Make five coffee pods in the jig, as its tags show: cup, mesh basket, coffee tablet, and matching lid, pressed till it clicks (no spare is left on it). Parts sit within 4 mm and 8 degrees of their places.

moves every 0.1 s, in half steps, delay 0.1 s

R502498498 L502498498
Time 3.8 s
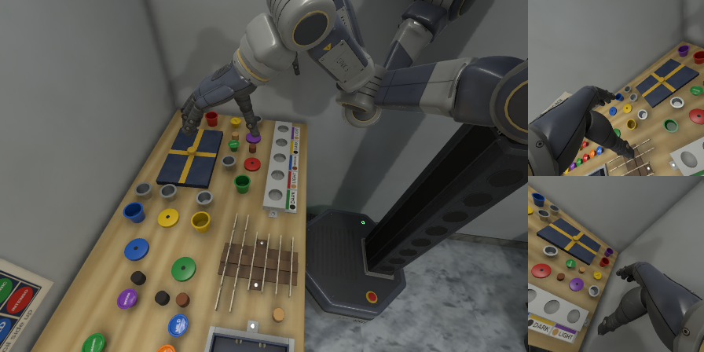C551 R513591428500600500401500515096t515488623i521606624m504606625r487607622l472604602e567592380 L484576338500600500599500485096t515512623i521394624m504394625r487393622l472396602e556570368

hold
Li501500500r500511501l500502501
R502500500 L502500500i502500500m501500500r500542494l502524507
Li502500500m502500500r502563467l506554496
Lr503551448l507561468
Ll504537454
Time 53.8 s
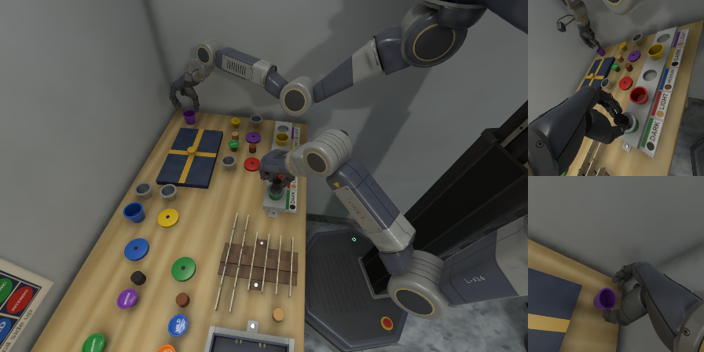C551 R433634435499600500404498529056t515511625i524582625m507582626r490541566l479539559e528592394 L514629348499600501568502427019t516469624i524436625m507436625r490457557l478459553e578617280

R502542498i500495500 L502524498
R502528498t500505500 L502518498
R504512499t500504499m500498499 L502510498
Rt500502500m500500499
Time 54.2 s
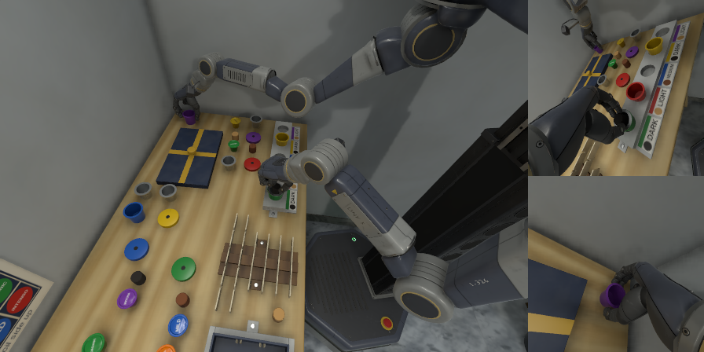C551 R433643435499600500404499529047t515515625i524578625m507577626r490541566l479539559e529593394 L514634348499600501568501427019t516469624i524436625m507436625r490457557l478459553e581617279

hold
Rt500503500i500496500m500496500 Lt500496499i499502499m500502499
Rt500511500i500488500m500489501 Lt500499500i500501500m500501500
Lt500501500i500499500m500499500
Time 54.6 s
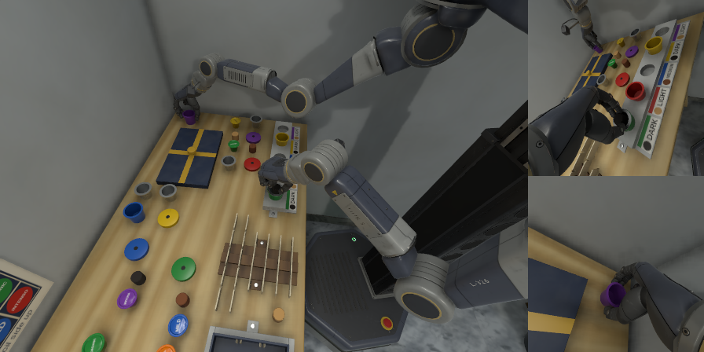C551 R434643435499600500404499529038t515520625i524573626m507573625r490541566l479539559e529593394 L514634348499600501568501427019t516470624i523435625m507435625r490457557l478459553e581617279

Rt500504499i500500499m500500499r500500499 Lt500502500i500498500m500498500
Rt500508498i499501499m500501498r500500497l500500498 Lt500502500i500497500m500497500
Lt500502500
Rt500509498i499494499m500495499r500500497l501500497 Lt500502500i500499500r500500502l500500502
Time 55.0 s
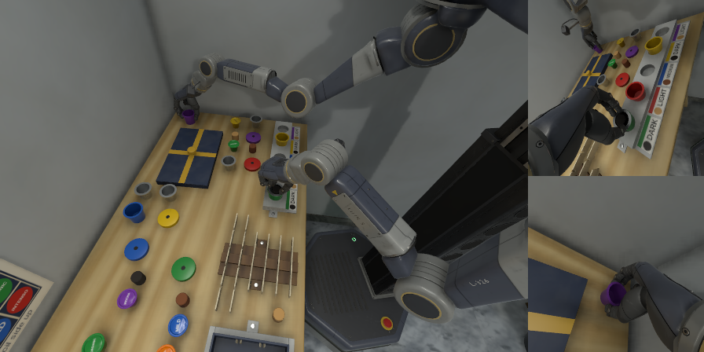C551 R434643435499600500404498529036t515522624i524573625m507573625r490541564l479539558e529593394 L514634348499600501568502427024t516472624i524433625m507433625r490457557l478459553e581617279

Rt501507499m499493499r500500497 Lr500502504l500501504
Rl501501498 Lt500502500r500500504
Rt501508499m500495499r500500497l500500498 Lr500502505l500500503
Li500499500r500501505l501500502
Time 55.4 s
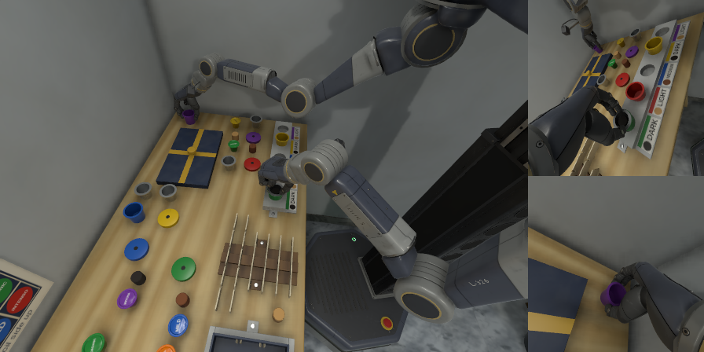C551 R434643435499600500404498529035t516521624i524572625m506571625r490540561l479540555e529593394 L514634348499600501568502427026t515474624i524432625m507432625r490458561l478460556e581617279

Rm500497499r500501497l500500498
Ll500500501
R502494498 L502496498t500503500i500497500m500497500l500500501
R502474498m500496499r499501499l500501499 L499478496500498500500i500498500
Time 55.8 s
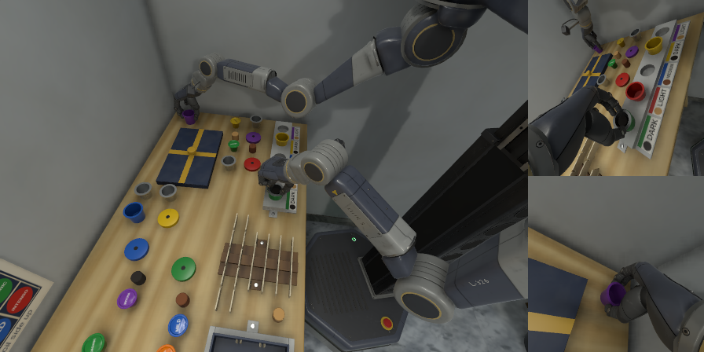C551 R434643435499600500404499529035t516521625i524572625m506572625r491541558l479540553e529593394 L514634348499600501568501427028t515475624i524431625m507432625r490460566l478460558e581617279

R502450498 L491458489500496500500t500504500i500496500m500495500
R508424497 L468458468500488500500t500511500i500489500m500489500l501501501
R521412495 L445468444500478500500t500516500i500484500m500484500
R554432491 L432482431500474500500
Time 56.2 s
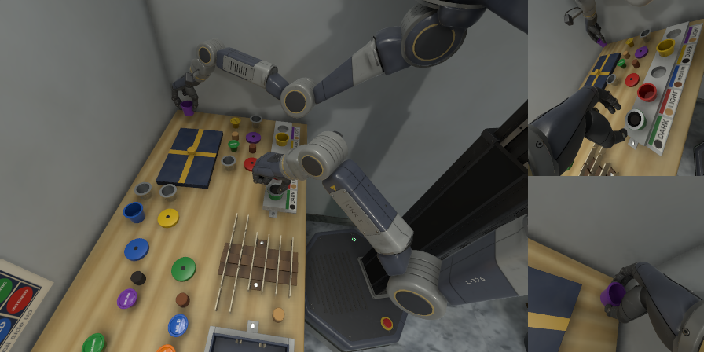C551 R435630435498600501404498529035t516521625i524572625m506572625r490542558l479541552e529593394 L508627343499600501573501432044t515483624i524423625m507423626r490460566l479461559e577616280

R586462487 L427494428500474500500
R603486485 L427498428500474500500
R607496486 L427498428500474500500
R609502486 L427498428500474502500
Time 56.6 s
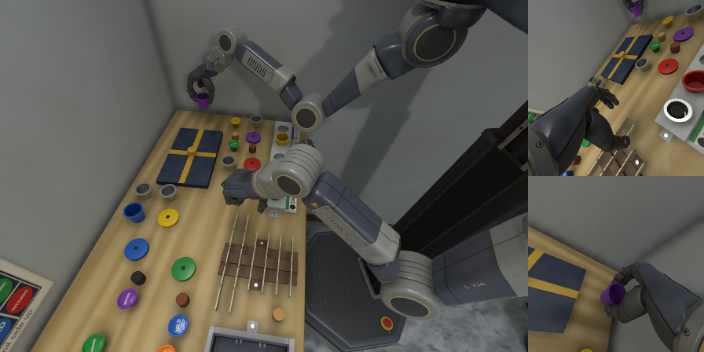C551 R453623432498600501404498530035t516521625i524572625m506572625r490542558l478541552e537602389 L492625327499600501586501448065t515493624i524413625m507413625r490460566l479461560e572615279

R607502486t499509498 L427500428500474502500
R607502486 L427500428500472502500
R607500486 L427498428500472502500
R607500486 L429502428500474500500
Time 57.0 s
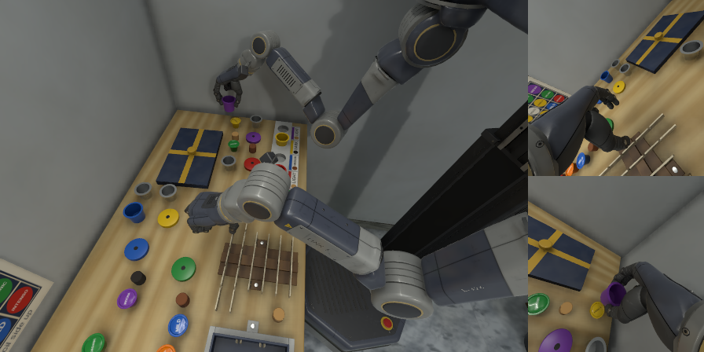C551 R479623429498600501404497529035t514522624i524572625m506572625r490542558l478541552e556614384 L473625309499600500595501469065t515494624i524413625m507413625r490460566l479461560e563611278

R609502486 L430508430500474500500
R609502486 L437516439500478502500
R607502486 L450518451500482502500
R606510488 L473512472500490502500
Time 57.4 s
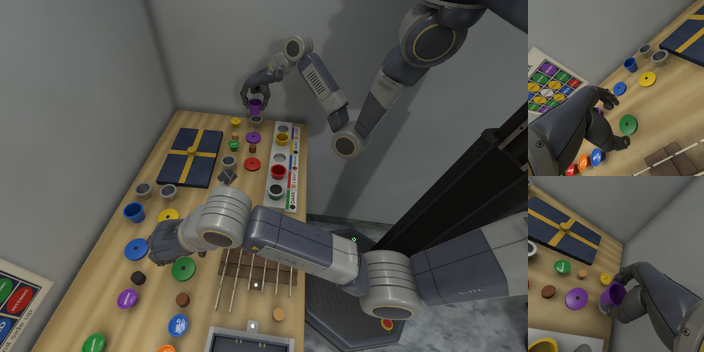C551 R499623426498600501404498530035t514522624i524572625m506572625r490542558l478541552e569618381 L460628297499600500599501484065t515494624i524413625m507413625r490460566l479461560e557607277

R603518487 L493504491500496502500
R590526489t501509499i500496500
R572530491
R541520493
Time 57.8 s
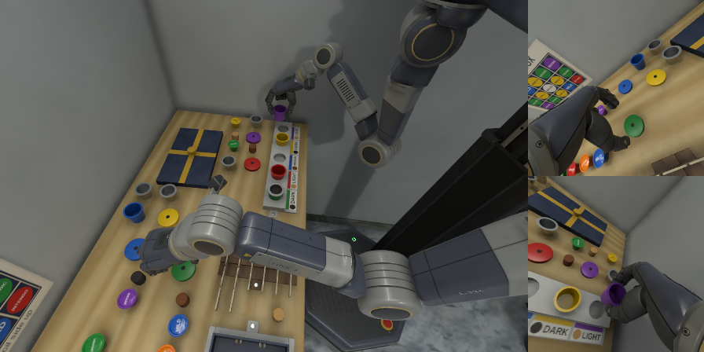C551 R520627424498600501404498529035t514522624i524572625m506572625r490542558l478541552e589619374 L458629295499600500599501488065t515493624i524413625m507413625r490460566l479461560e555606276

hold
hold
hold
hold
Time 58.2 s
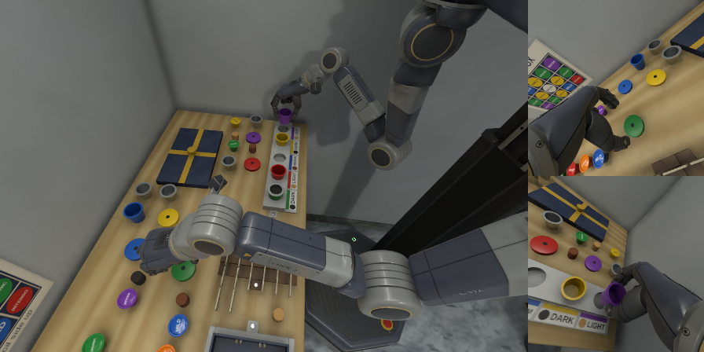C551 R523629423498600500404498529035t515522625i524572626m506572625r490542558l478541552e595619371 L458629295499600500599502488065t515493624i524413625m507413625r490460566l479461560e555606276

hold
hold
L502498498
R502500500
Rt502509499i499495499
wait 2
R502516500 L502520500
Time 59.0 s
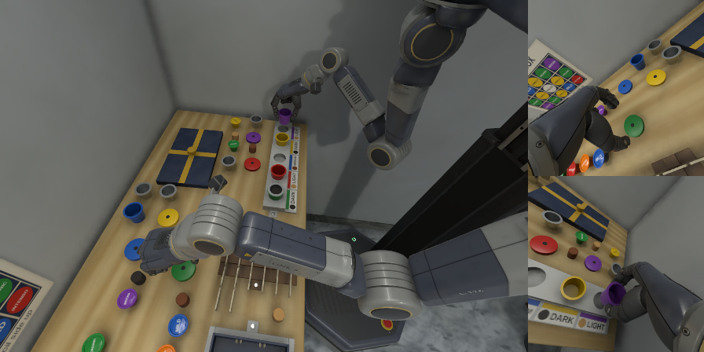C551 R523629423498600500404498529035t516522625i524572626m506572625r490542558l478541552e594619371 L458629295498600500599502488065t515493624i524413625m507413625r490460566l479461560e556606276

R502534500 L502544500
R502540500 L504562499
R502538498 L502568498
R502532498 L502556498
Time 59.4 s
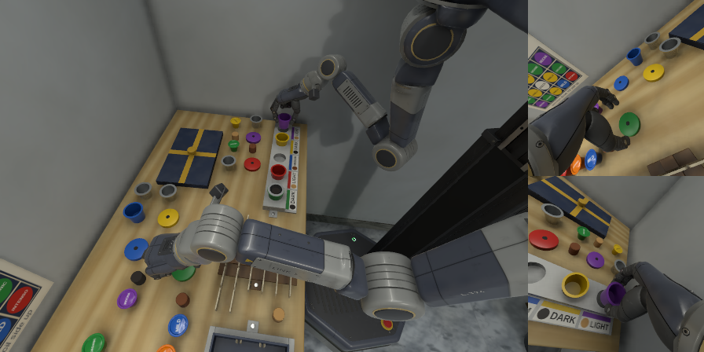C551 R523637424499600500404499529035t516522625i524572626m506572625r490542558l478541552e600618370 L458640295499600500599501488065t515493624i524413625m507413625r490460566l479461560e559608276

R502524500 L502536500
L502516500
R502502498
hold
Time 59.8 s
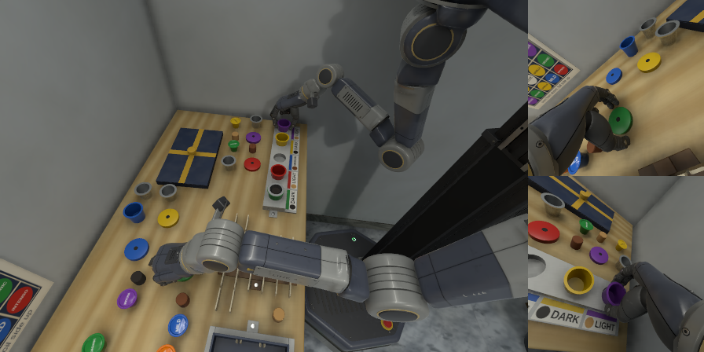C551 R523641424499600500404499529035t516522625i524572626m506572625r490542558l478541552e601617369 L458647295498600500599502488065t515494624i524413625m507413625r490460566l479461560e560609276

Rt500507498i499497499m500497499 Lt500494500i500505500m500504500
Rt500502500i500499500m500499500 Lt500487500i500513500m500512500
Rt500499500i500501500m500501500 Lt500487500m500512500
Rt500498500i500502500m500502500 Lt500498500i500501500m500501500
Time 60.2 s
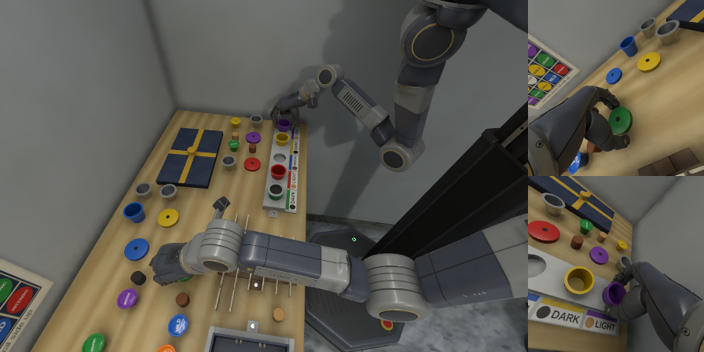C551 R523641424499600500404498529036t516521625i524572625m506572625r490542558l478541552e602617369 L458647295499600500599501488056t515489624i524419625m507417626r490460566l479461560e560609276

Rt500497500i500503500m500503500 Lt500495500i499500500m499499499r500500499l500500499
Rt500496500i500504500m500504500 Lt501492500i499501500m499500499r500500497l500500497
Rt500495500i500505500m500505500r500499504l500500502 Li500504500m500503499l501500497
Rl500499503 Lm500504499r500500497
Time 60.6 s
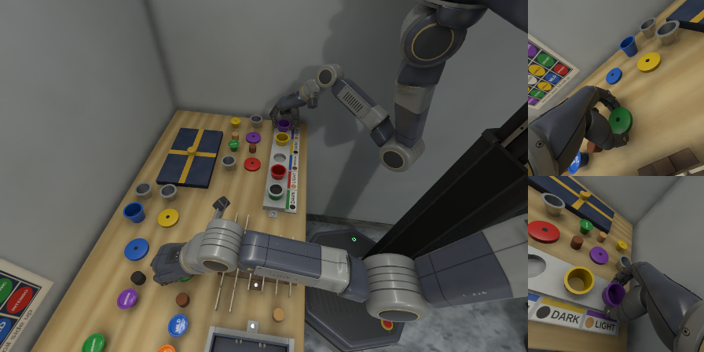C551 R523641424499600500404498529042t516518625i524575626m506575625r490542558l478541552e602617369 L458647295499600500599501488052t515487624i523420625m506420625r490460565l479461558e560609276

Lt500493499i500505499r500500497l501499498
Rr500500502 Lt500492499l500500498
Rr500500502l500500502 Lm500503500r500500497l500500498
Rr500500502 Lr500500497l500500498
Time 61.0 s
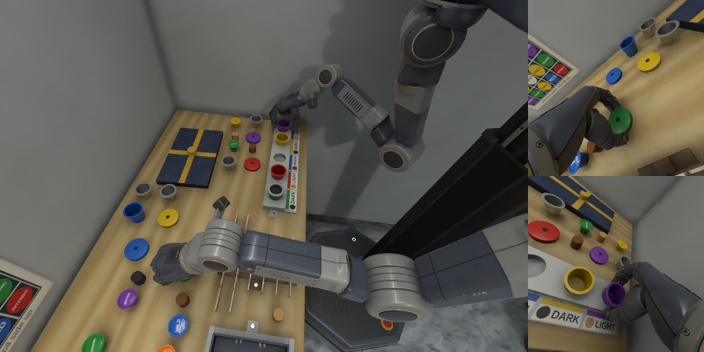C551 R523641424499600500404498529050t516514625i524579626m506579625r490541562l478540555e602617369 L458647295499600500599501488050t515487624i524422625m506421625r490460561l479461555e560609276

Rt499500500r500500502
Rr500500502l501500502
Rr500500502 Lr500499499l500499499
R502496500t500498500i500502500m500502500 L500496498
R502476500r500499501l500500501 L502476498
R500454498500498500500m500502500 L502450500r500499499l500499499
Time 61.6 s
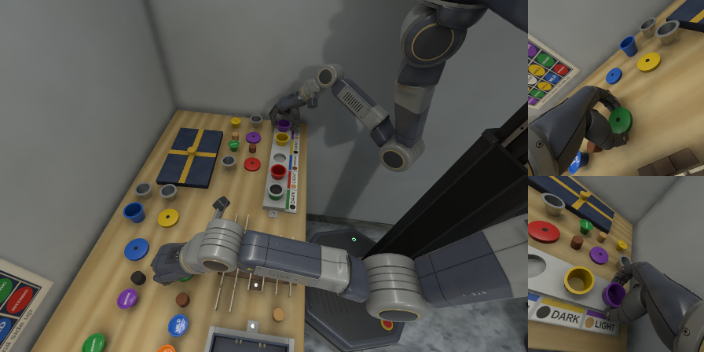C551 R523641424499600500404499529050t515514625i524579626m506579625r490541565l479540559e601617369 L458647295499600500599501488050t515486624i524421625m506421625r490459558l478460553e560609276

R493436489500486500500l500499501 L502422500
R484430480500474500500 L507404505500504500500
R473450472500468500500 L527416526500512500500
R468478468500466500500 L550442547500520500500
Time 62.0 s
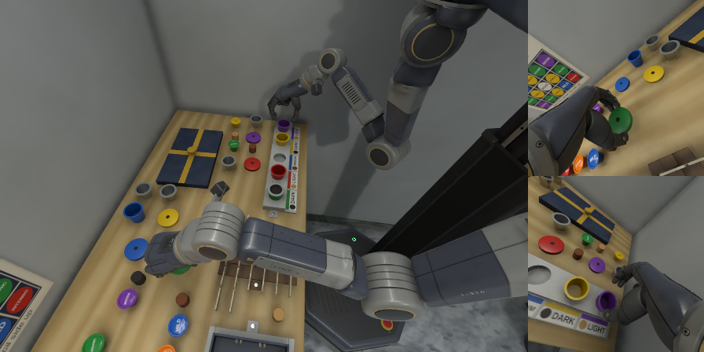C551 R521628421498600500402498519054t515512625i524581626m506581625r490540566l478539560e592619372 L459631295498600500599502487050t515486624i524421625m506421625r490458557l478459552e557607276

R466492463500466500500 L569470561500524500500
R467496461500466500500 L578488571500526500500
R465498461500464500500 L579500573500528498500
R464500463500464502500 L579502573500528498500
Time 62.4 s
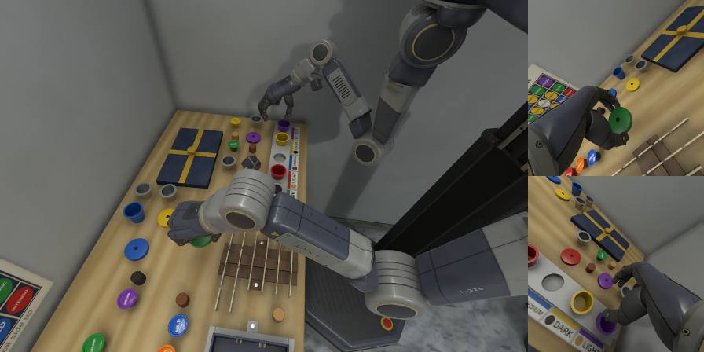C551 R513625414498600500400499493054t515512625i524581626m506581625r490540566l478539560e584620376 L472623308498600500595502470050t515486624i524421625m506421625r490458557l478459552e562610278

R464500463500466502500 L577500573500528500500
R464498463500466500500 L580500571500528500500
R465498461500466500500 L580500571500526498500
R467498461500466500500 L578500571500526498500
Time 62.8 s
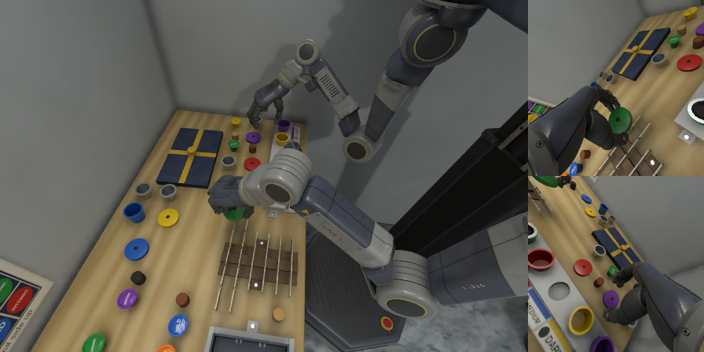C551 R504625405498600500407498463054t515512625i524581626m506581625r490540566l478539560e574619379 L491623326498600501585502448050t515486624i524421625m506421625r490458557l478459552e571614279

R466498463500464500500 L577500573500526500500
R464498463500464500500 L578502571500526500500
R464498463500466500500 L570506564502524498500
R467498461498466502500 L558508552502520498500
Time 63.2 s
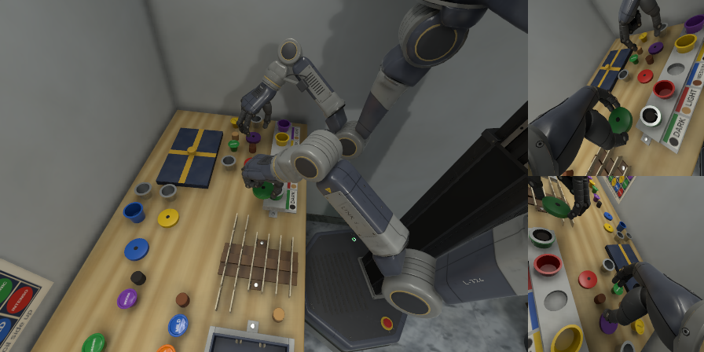C551 R497625397499600500419499442054t515512625i524581626m506581625r490540566l478539560e568618380 L506624341498600500575502434050t515486624i524421625m506421625r490458557l478459552e575615280

R467498461498466502500 L533504528500512500500
R464500463500466500500
R464502463500466500500 L502500498
R467504461500466500500
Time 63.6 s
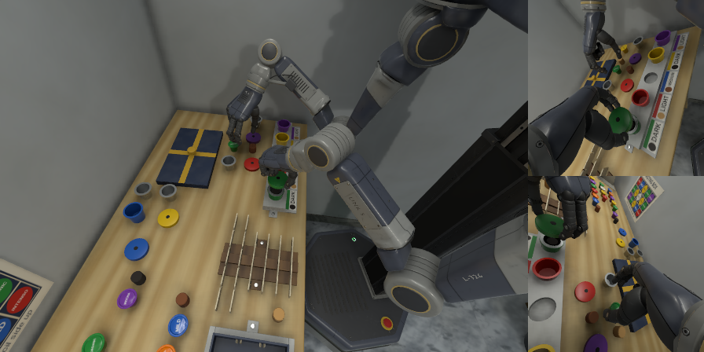C551 R488625389499600499437498423054t515512625i524581626m506581625r490540566l478539560e559615382 L514625348499600501568502427050t515486624i524421625m506421625r490458557l478459552e576616281

R467508461500466502500e460482497
R466510463500466502500
R470512468500468500500
R475512473500474500500
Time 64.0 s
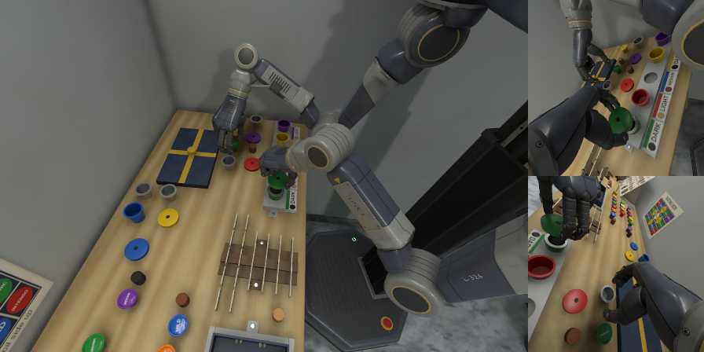C551 R480628381499600498460498409054t515512625i524581626m506581625r490540566l478539560e550611382 L514625348499600501568502427050t515486624i524421625m506421625r490458557l478459552e576616281

R488506484500486502500
L502498498
R502498498
R502498498
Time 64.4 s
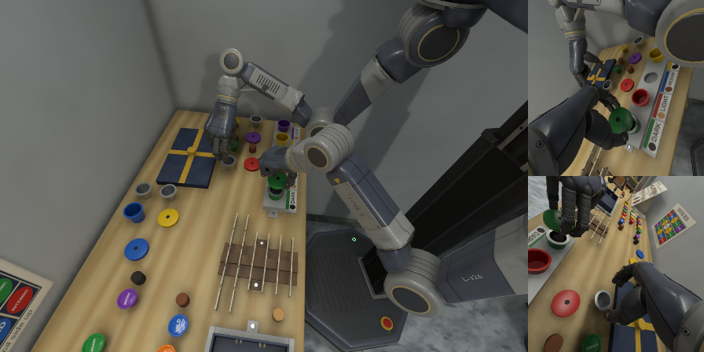C551 R477629377500600498471498404054t515512625i524581626m506581625r490540566l478539560e546609383 L514625348499600501568501427050t515486624i524421625m506421625r490458557l478459552e576616281

Lt502492499i499504500r499499500
hold
L502502498502500502500
R502506498 L504514497505500505500
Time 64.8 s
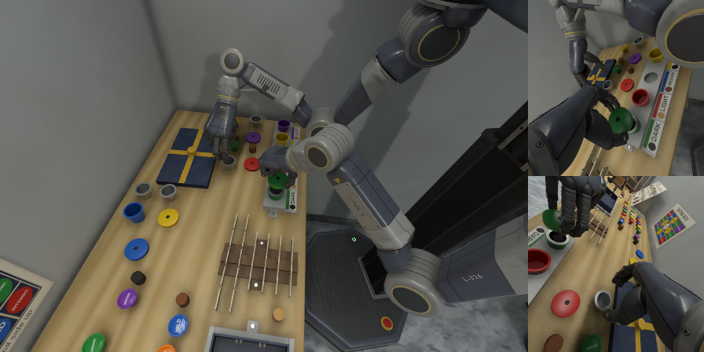C551 R477629377499600498471498404054t515512625i524581626m506581625r490540566l478539560e546609383 L514625348499600501568501427050t516486624i524421625m506421625r490458557l478459552e576616281

R502514498 L507526493511500509500
R502526500 L507534493515500512500
R502534500 L507534495513500512500t499493500
R500538498 L504526497507500509500
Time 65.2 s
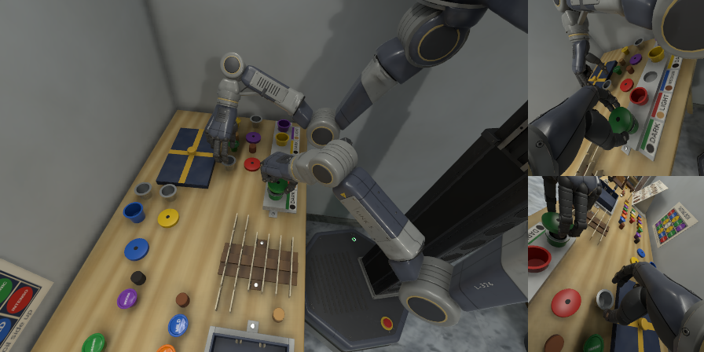C551 R477633377499600498471498404054t515512625i524581626m506581625r490540566l478539560e548610383 L514630347493599508568511427050t516486624i523421625m506421625r490458557l478459552e585618277

R500536498 L502518498
R502530500 L498510502500500500500
R502522500t500504500i500496500m500496500 L495506505497500496500
R502516498i500498500m500498500 L497504508489500489500
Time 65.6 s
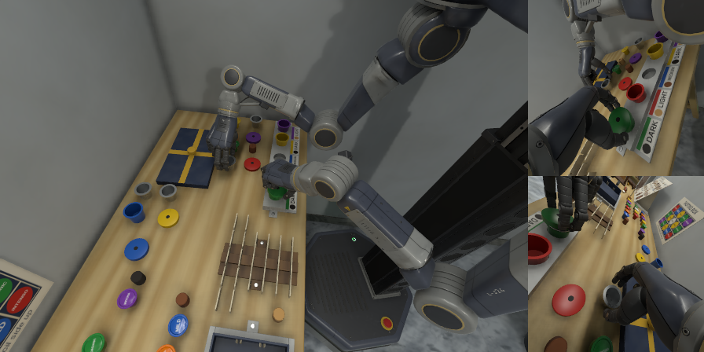C551 R477641377499600498471498404054t515512625i524581626m506581625r490540566l478539560e550611382 L514635347489599511567515428050t515486625i523421625m506421625r490458557l478459552e590619275

R502512498t501508499i500496499m500497499r500501498l501501498 L499506504482500484500
R502508498t500500499i500499500m500499500r500501500l501500500 L500502502485500488500
Rt500504499i500497500m500497500r500500499l500500499 L502500500
Rt500499500i500499500m500498500r500500501l500500501
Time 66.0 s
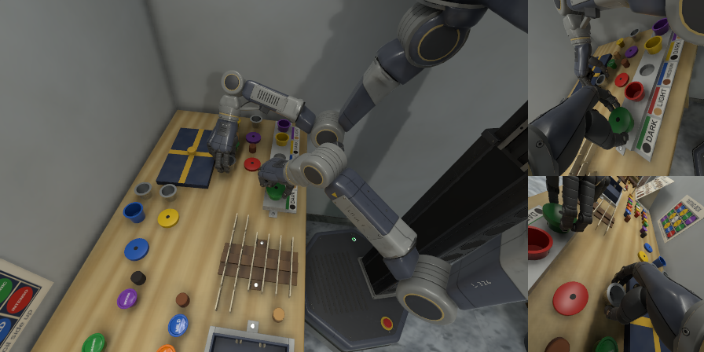C551 R477644377499600498471498404044t515518624i524577625m506578625r490540565l479539559e551612382 L514636348499600501568502427050t515486625i523421625m506421625r490458557l478459552e582618279

Rt500504500m500499500 Lt501494500i500503500
Rt500502500i500497500m500497500r500500501 Lt500498500i500501500m500501500
Rt500510500i500489500m500489500 Lt500501500i500499500m500499500
Rt500510500i500489500m500489500 Lt500502500i500498500m500498500
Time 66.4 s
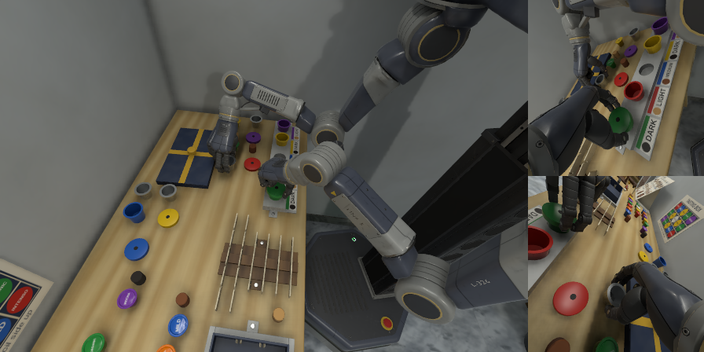C551 R477644377499600498471498404039t515520624i524574625m506575625r490540566l479539559e551612382 L514636348499600501568502427051t515487625i524421625m506420625r490458557l478459552e581617279

Rt500507500 Lt500503500i500497500m500496500
Rt500502499i500501499m500501499r500500499l500500499 Lt500503500i500497500
R502498500t500506498i499500499m500500498r500500497l500500497 Lr500500502l500500502
Rl501500497 Lr500500503l501502503
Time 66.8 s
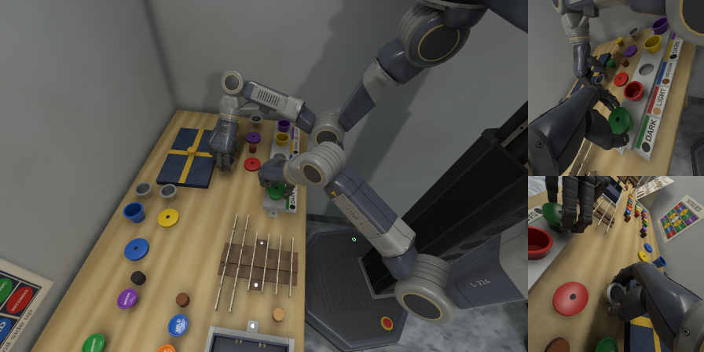C551 R477644377499600498471498404030t515523625i524568626m506569626r490540566l479539559e551612382 L514636348499600501568501427057t515489625i524418625m506417625r490458557l478459552e581617279

Rt501507499i499495499m500495499r500500497 Li500499500r500502506l501503504
Rr500500497l501501498 Ll501502503
Rl500500498 Lr500500502
Rt500507499i500496500r500500497l500500498 Lr500500502l500500502
